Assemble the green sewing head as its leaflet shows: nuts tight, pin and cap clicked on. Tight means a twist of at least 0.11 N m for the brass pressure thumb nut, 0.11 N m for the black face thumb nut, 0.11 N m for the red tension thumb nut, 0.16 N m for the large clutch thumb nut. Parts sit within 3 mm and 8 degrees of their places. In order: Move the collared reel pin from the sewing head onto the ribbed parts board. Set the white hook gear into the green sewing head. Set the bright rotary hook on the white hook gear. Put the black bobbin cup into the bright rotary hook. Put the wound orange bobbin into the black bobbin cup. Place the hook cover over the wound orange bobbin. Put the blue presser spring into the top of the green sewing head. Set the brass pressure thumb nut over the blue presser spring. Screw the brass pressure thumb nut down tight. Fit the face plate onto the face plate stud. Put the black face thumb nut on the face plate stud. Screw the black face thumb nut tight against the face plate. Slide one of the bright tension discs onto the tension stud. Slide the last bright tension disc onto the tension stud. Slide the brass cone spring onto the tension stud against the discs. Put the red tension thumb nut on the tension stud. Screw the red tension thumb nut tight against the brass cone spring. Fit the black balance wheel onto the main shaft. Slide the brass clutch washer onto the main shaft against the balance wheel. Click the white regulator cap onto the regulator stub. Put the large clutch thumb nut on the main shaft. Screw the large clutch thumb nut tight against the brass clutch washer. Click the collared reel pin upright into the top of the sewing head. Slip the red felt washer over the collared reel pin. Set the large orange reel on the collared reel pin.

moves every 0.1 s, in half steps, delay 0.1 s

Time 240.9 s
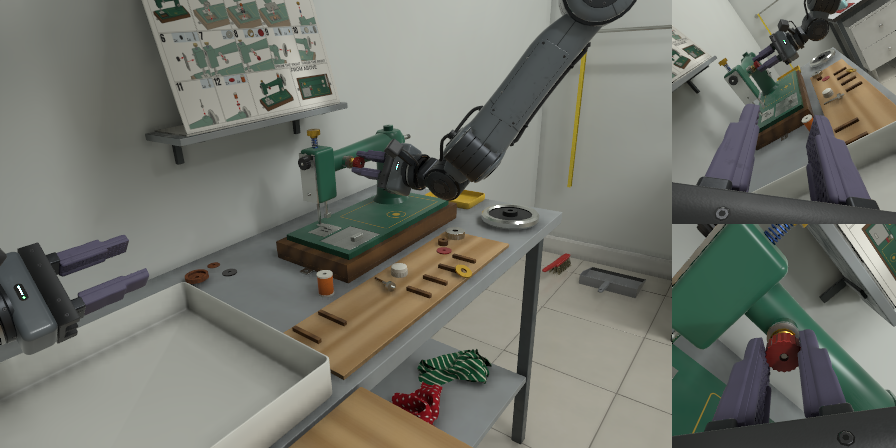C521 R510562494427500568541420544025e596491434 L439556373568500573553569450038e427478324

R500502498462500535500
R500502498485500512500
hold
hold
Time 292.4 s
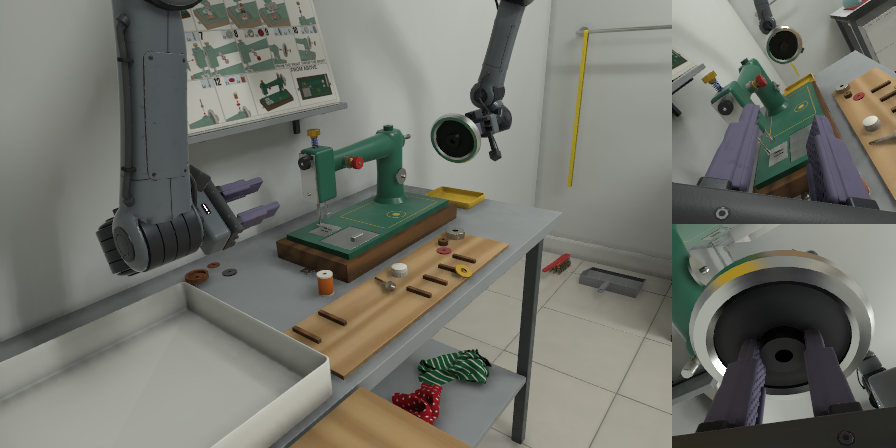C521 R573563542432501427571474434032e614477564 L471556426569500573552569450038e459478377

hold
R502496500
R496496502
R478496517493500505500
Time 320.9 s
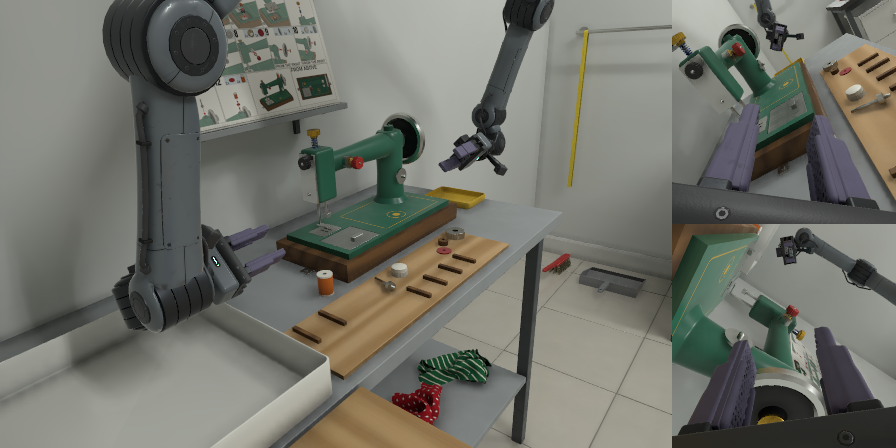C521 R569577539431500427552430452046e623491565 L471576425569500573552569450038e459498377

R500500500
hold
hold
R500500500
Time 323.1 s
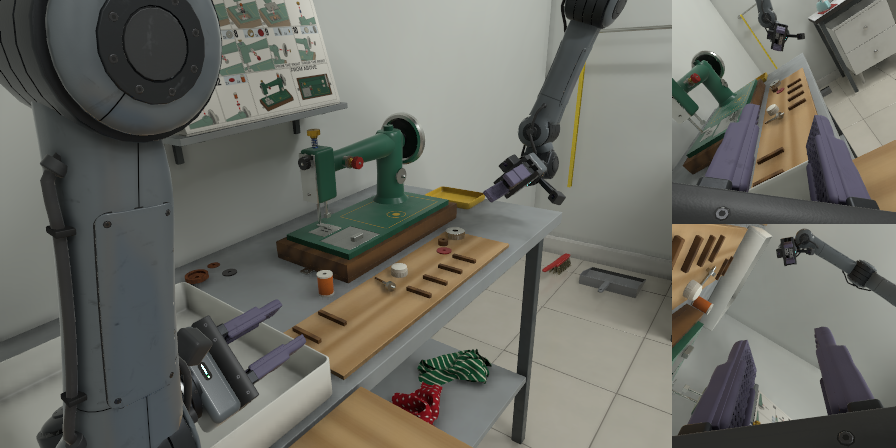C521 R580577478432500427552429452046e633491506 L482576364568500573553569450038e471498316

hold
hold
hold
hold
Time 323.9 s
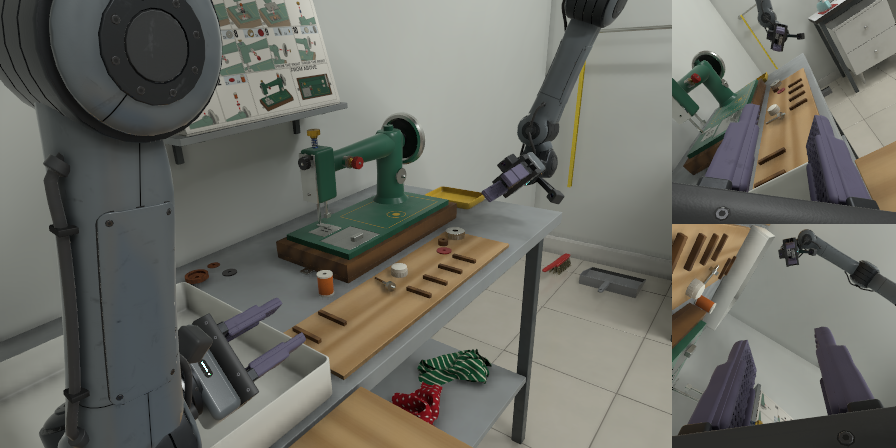C521 R577578478431505428548429449046e638489505 L482576366568500573553569451038e471498316

R451506477515514474500
R447506478517516472500
R445504478517518472500
R449504477517518472500
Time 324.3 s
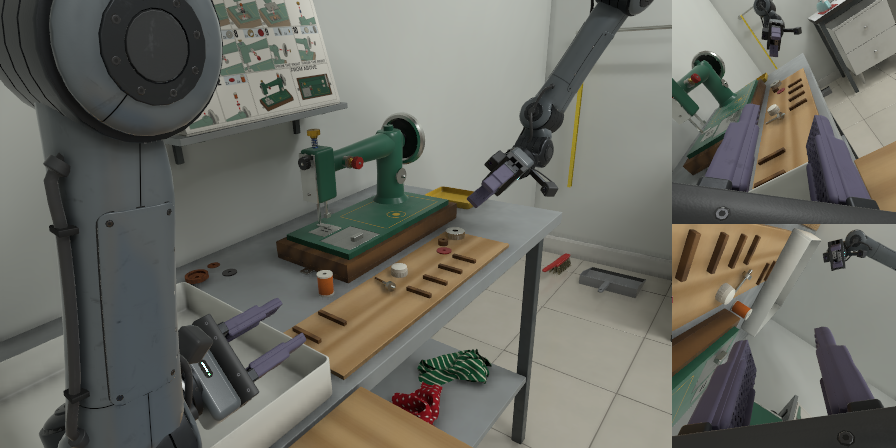C521 R567579473427525437529427438046e647485501 L482576366568500573553569451038e471498316

R449506477517518472500
R449506477515520474500
R449504477515520474500
R451504477517520474500
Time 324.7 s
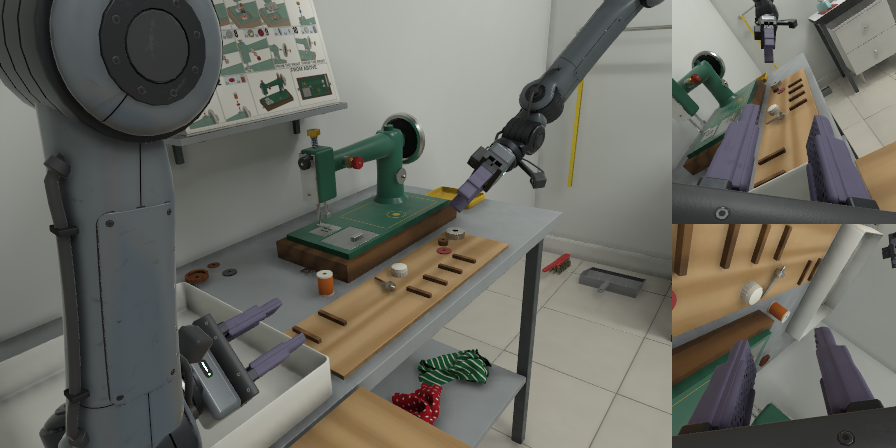C521 R556580468426547452505432427046e652483498 L482576366568500573553569451038e471498316

R449504479517520474500e493518491
R451504477517520474500
R451504479517520476500
R453506479517522476500
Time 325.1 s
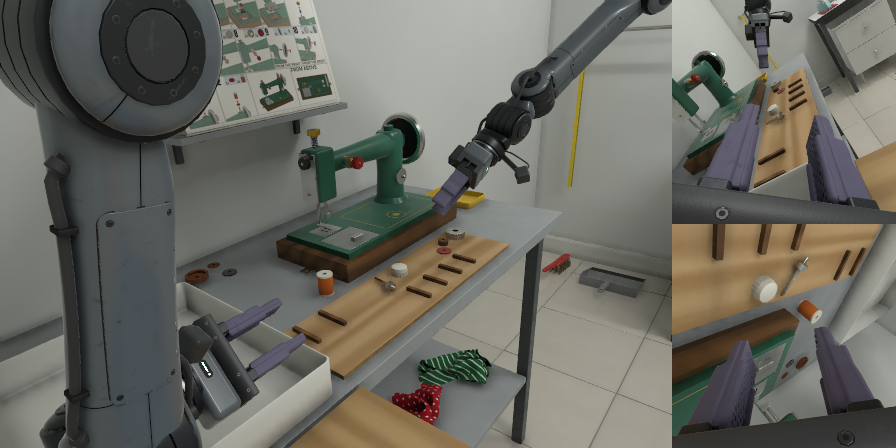C521 R543580463432568472478445419046e650489494 L482576366568500573553569451038e471498316

R456506481517522476500
R464506484515520474500
R471510489513518472500
R475516489507512469500
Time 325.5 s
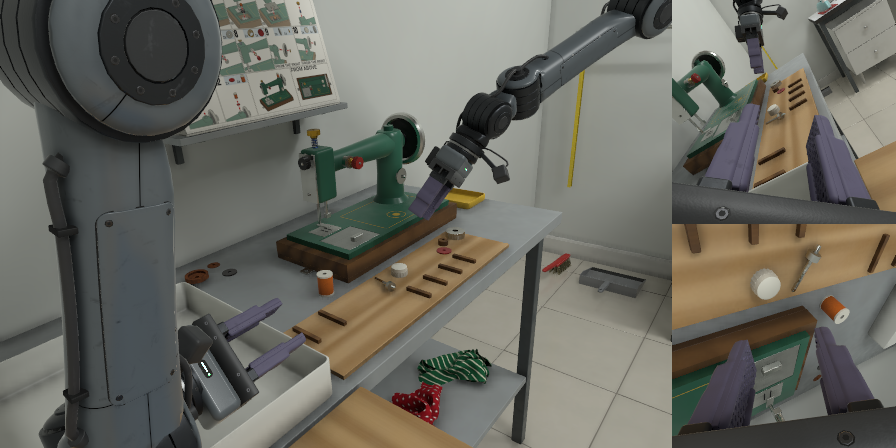C521 R534582459444582491456461419046e643501486 L482576365568500573553569451038e471498316

R475520489502508466500
R477520492500508466500
R483520494500508466500
R489522495502508464500
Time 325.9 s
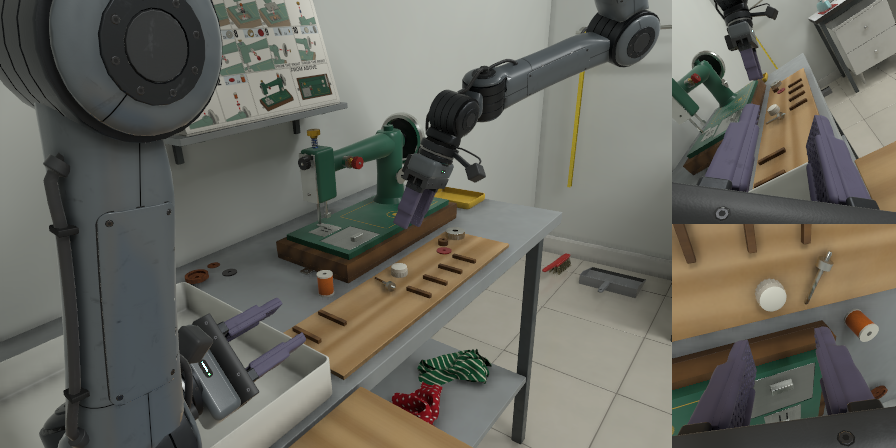C521 R529586456466594496442476422046e629512479 L482576366568500573553569451038e471498316

R488520497502508464500
R492516497501506472500
R498512496502504478500
R504512500502504480500
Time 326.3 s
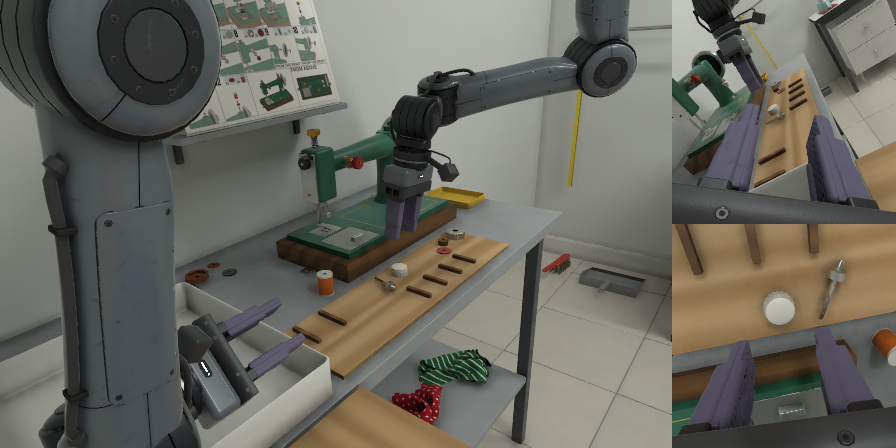C521 R526590456488599499434491425046e614521464 L482576365568500573553569451038e471498316

R500514498500504482500
R493528495501502488500
R489542495501502494500
R494530503
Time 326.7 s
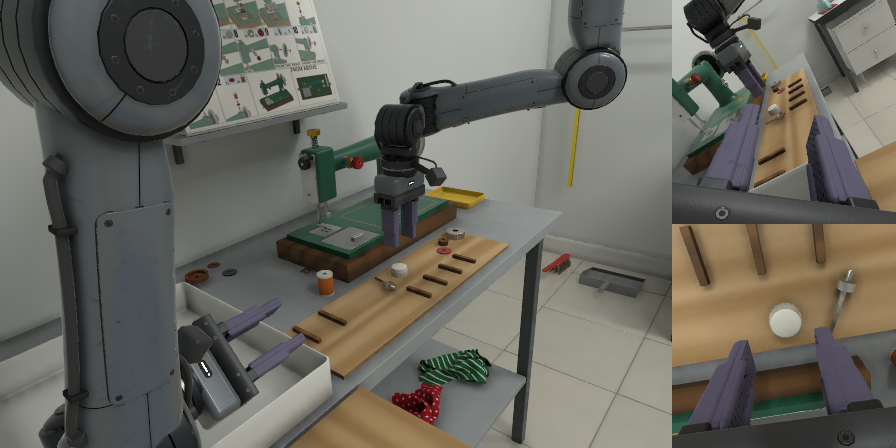C521 R526595455499600500432499427046e607522461 L482576365568500573553569450038e471498316

R498510502
hold
hold
hold
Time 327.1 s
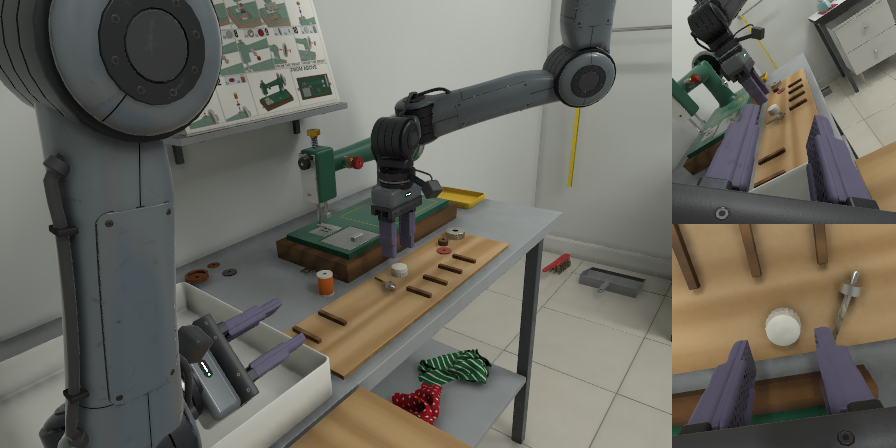C521 R525597455500600500432500427046e606522463 L482576365568500573553569451038e471498316

hold
hold
R500498502
hold
hold
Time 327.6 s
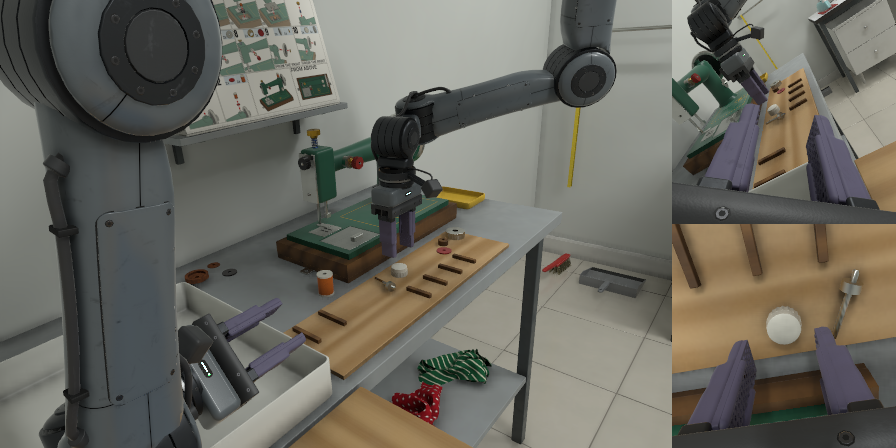C521 R525597456500600500431500427046e606522462 L482576366568500573553569451038e471498316

hold
R500520498500500498500
R500538498e488494536
R500538500
R502532502
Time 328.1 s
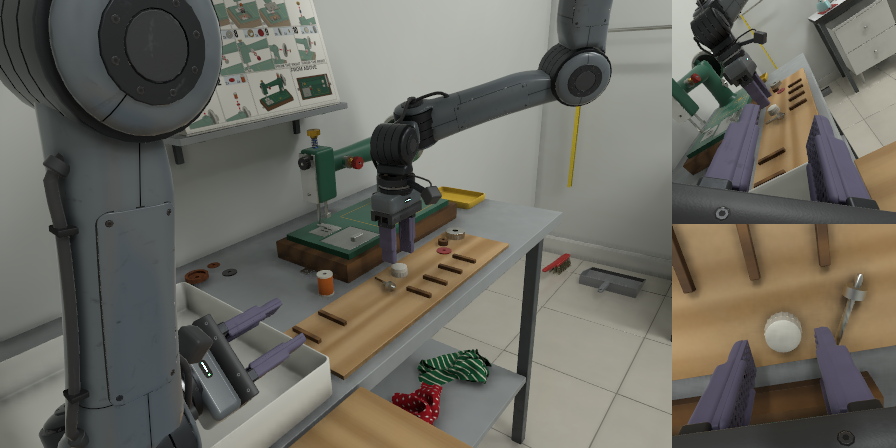C521 R525602455501600500431500427046e604521468 L482576365568500573553569451038e471498316

R502528498
R500524498
R500514500
hold
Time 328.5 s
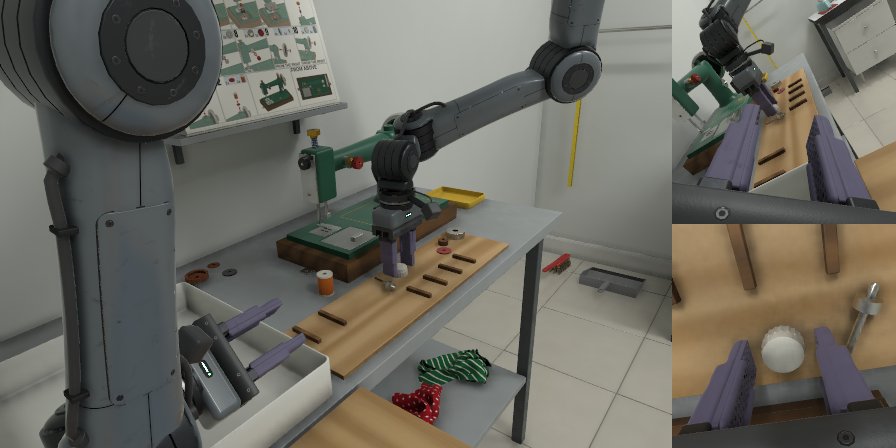C521 R525608455501600500431500427046e603521470 L482576365568500573553569451038e471498316

hold
R500500500500500500460
R500500500500500500460
R500500500500500500460
hold
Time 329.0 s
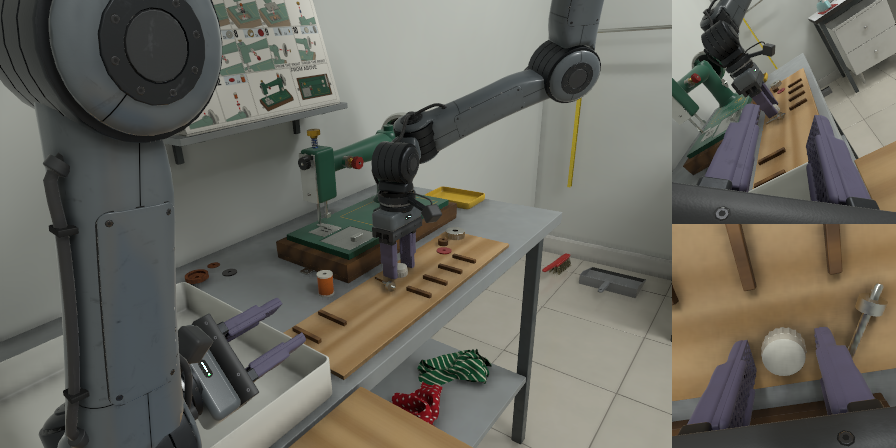C521 R525608455500600500432500427039e603521470 L482576366568500573553569451038e471498316

R500500500500500500468
hold
R500496500
R500474500
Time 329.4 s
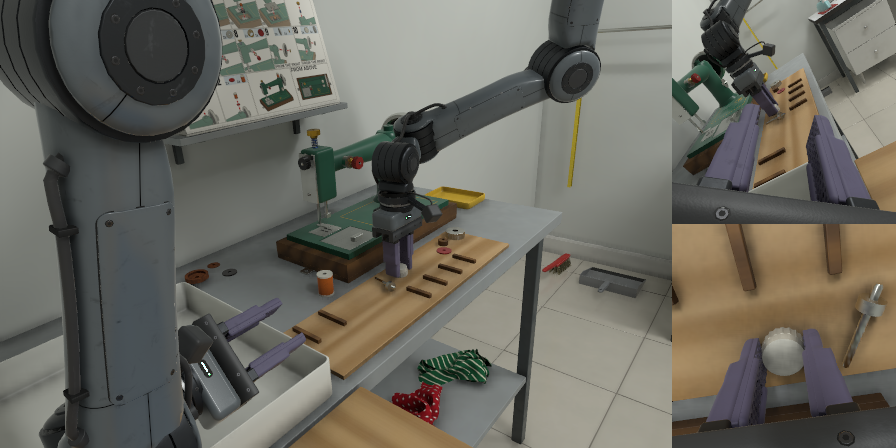C521 R525608455500600500432500427030e603521470 L482576366568500573553569451038e471498316

R500450502500500502500
R503448506501502510500
R503456510500504518500
R506466513501506526500
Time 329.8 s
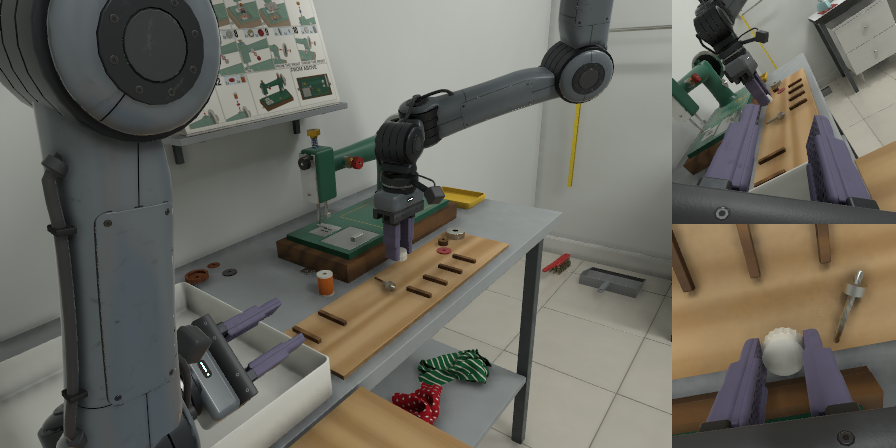C521 R526598456493600500431495428030e611520469 L482576365568500573553569451038e471498316

R504474514500508534500
R504476514498506536500
R504476516498506536500
R506476517498508538500
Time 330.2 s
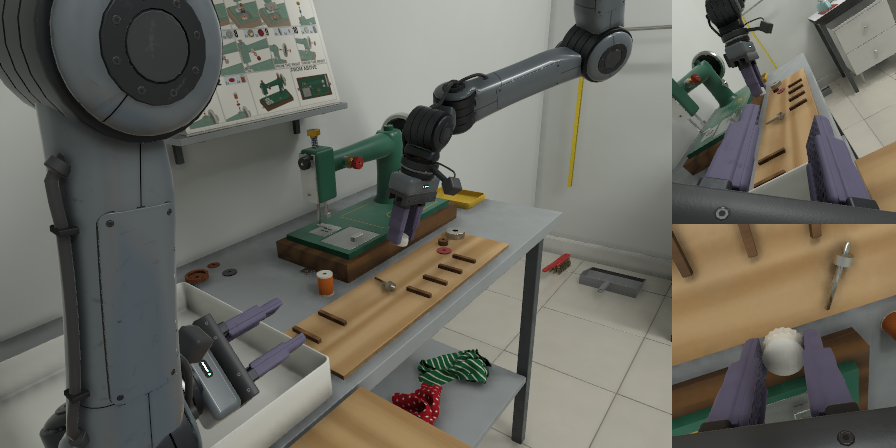C521 R527592459468595501430477432030e625511484 L482576366568500573553569451038e471498316

R508476521498508538500
R511478529500510536500
R512482535504512534500
R515488541509516529500
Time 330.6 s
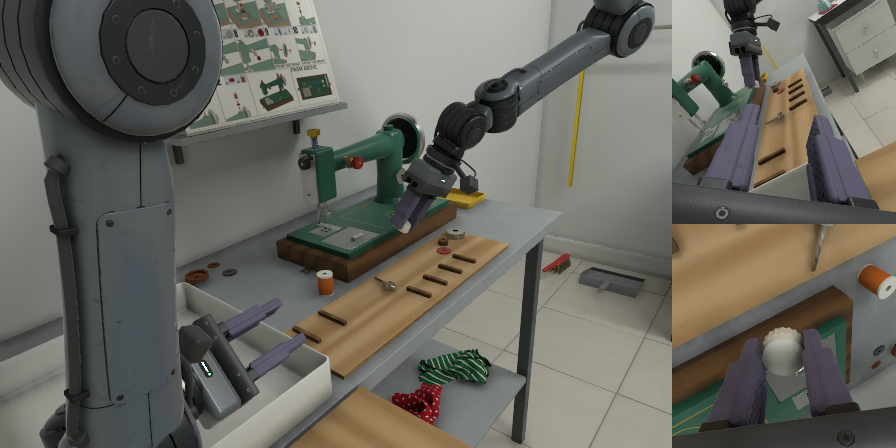C521 R529587464446584503434460437030e635504488 L482576366568500573553569451038e471498316

R517494546513520527500
R520498554517522526500e525492485
R523498562517524526500
R523496564515522526500
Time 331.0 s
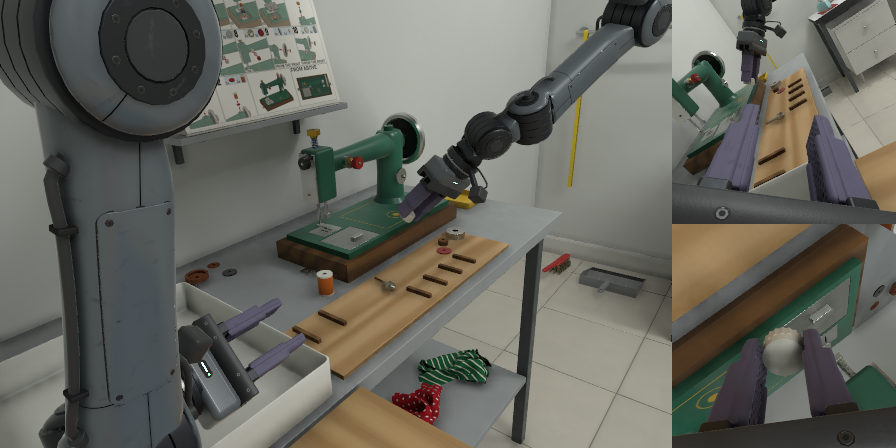C521 R533586477430568523434451443030e644501485 L482576365568500573553569451038e471498316

R525496564515522526500
R525496564517522526500
R525496560515520526500
R525496560515520528500
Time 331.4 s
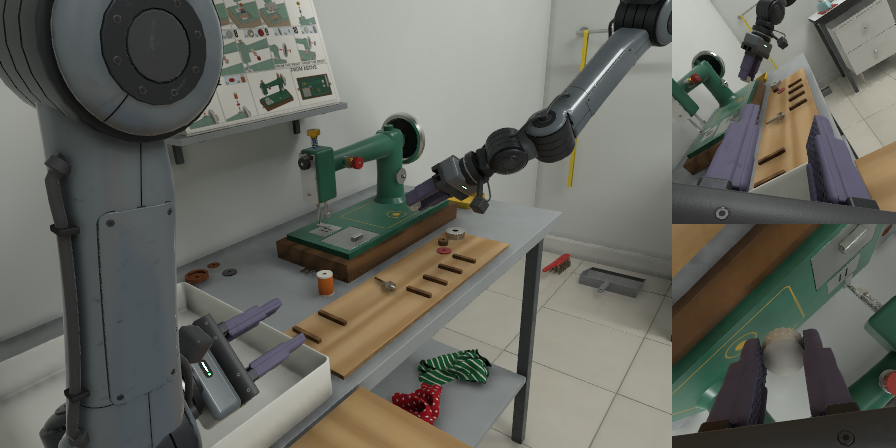C521 R539585491423549541436444447030e646502480 L482576365568500573553569451038e471498316

R527496563515520528500
R527496559513518529500
R527496559513518529500
R529496559515518528500e474530469
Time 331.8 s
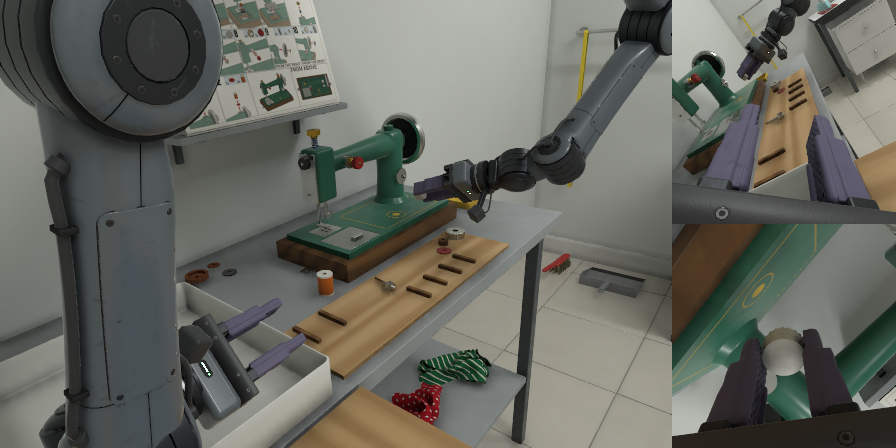C521 R544584503421529554441437449030e645505475 L482576366568500573553569451038e471498316

R529494557515518528500e466532468
R522492554513518529500
R515494545513514527500
R500498540508508517500
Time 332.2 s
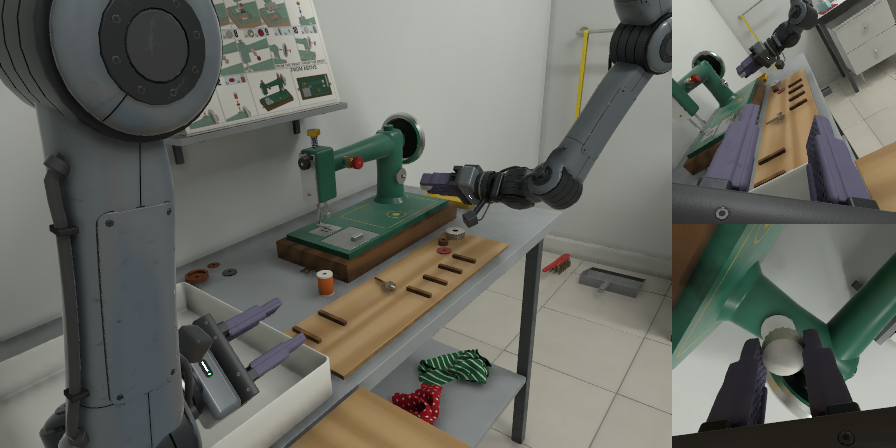C521 R550583517426503567451430448030e635514465 L482576366568500573553569451038e471498316

R490500537
R491500525
hold
hold
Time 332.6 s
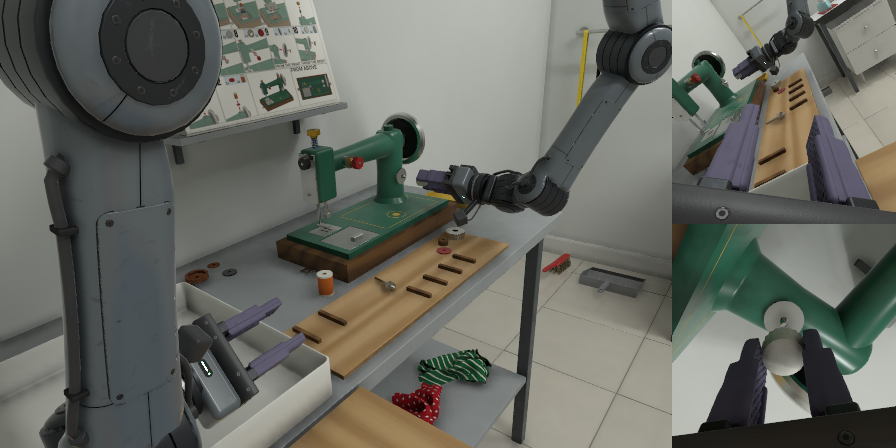C521 R549582522427500568452429448030e632515465 L482576366568500573553569451038e471498316

hold
R482500518
R466498534
R462498534
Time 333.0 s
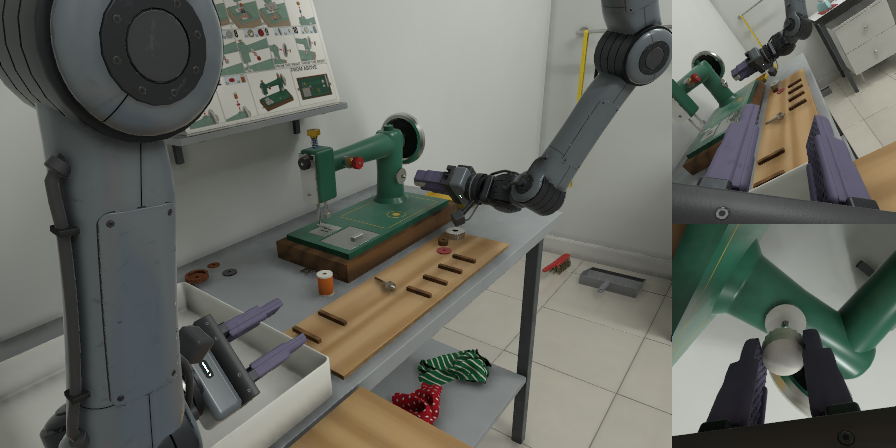C521 R545582525427500568452429448030e629516467 L482576365568500573553569451038e471498316

R471500525
R482500518
R487500513
R491500509
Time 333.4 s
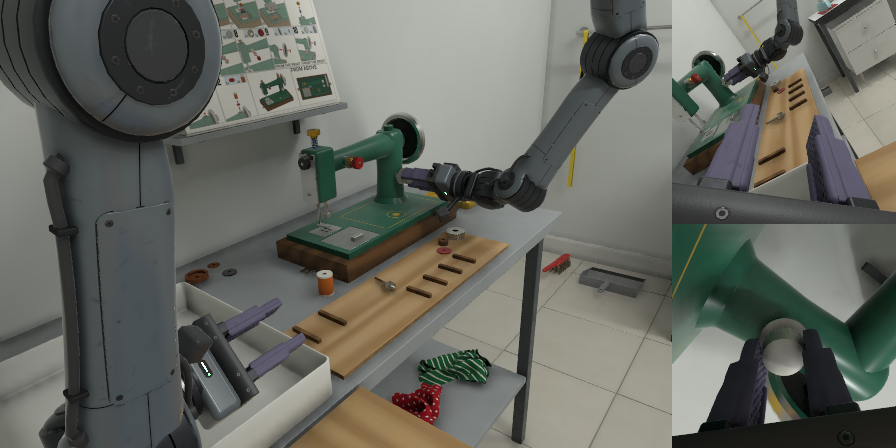C521 R540582529427500568452429448030e626517469 L482576365568500573553569451038e471498316

hold
hold
hold
hold
R494500505
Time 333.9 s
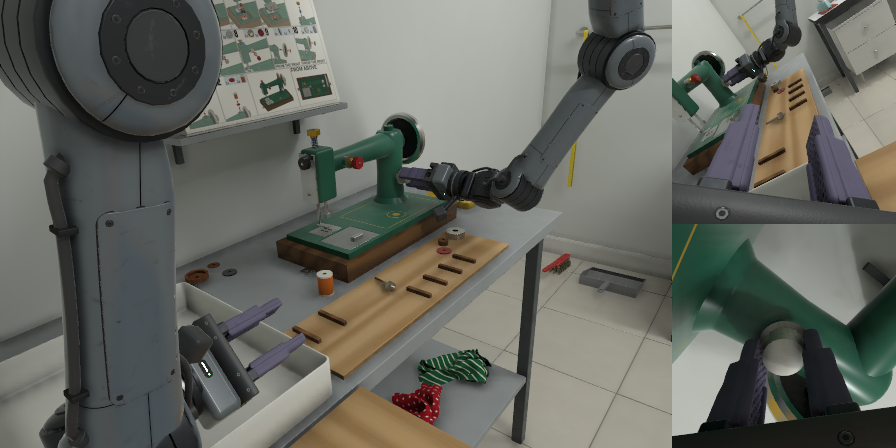C521 R539582530427500568452429448030e625517469 L482576366568500573553569451038e471498316

R489500511
R485500514
R478500521
R475500525
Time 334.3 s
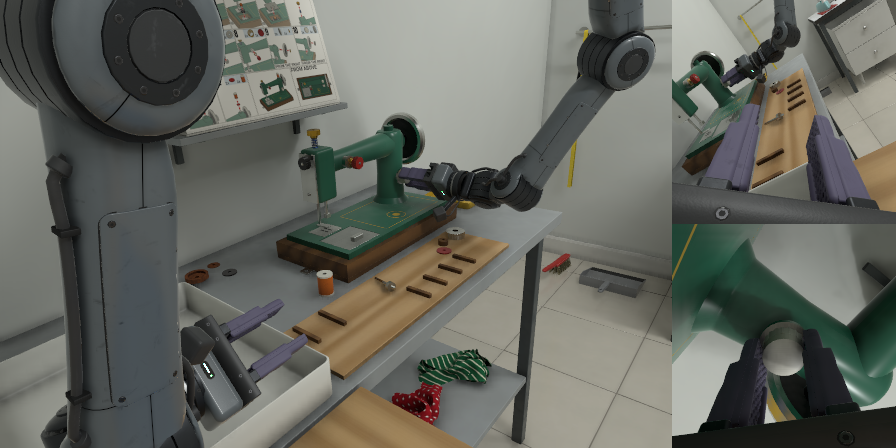C521 R539582531427500568452430448030e624517469 L483576365568500573553569450038e471498316

R471500529
R475500527
hold
hold
